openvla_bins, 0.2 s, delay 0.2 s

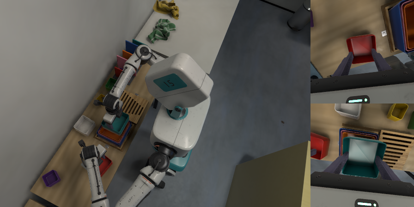R -232 101 1208, -9 42 90, 41 -81 42, 94. L -320 331 1156, -10 43 90, 59 -70 40, 65. Base. Camera 2172, 10 -43 -90

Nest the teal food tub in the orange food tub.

128 129 127 128 128 128 203 128 128 128 128 128 128 130 128 128 128
